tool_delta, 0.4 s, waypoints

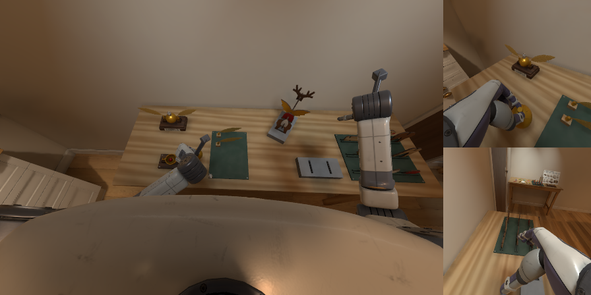R 523 459 357, 13 87 47, 96 0 -27, 96, tips 15 -12 123, 21 106 124, 4 106 125, -13 107 122, -28 104 102. L -123 606 304, 25 88 40, 85 0 -53, 3, tips 15 -34 124, 16 -57 126, 6 -45 63, -10 -43 56, -22 -42 51. Base. Head 3 62. Camera 718, 0 88 47, 100 0 0

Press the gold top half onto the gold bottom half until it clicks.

R500500500500500500500i500500500r500500500 L447419473507500486497t502485495i503514494m500500500r500500500l500500500 B500500500 E499499
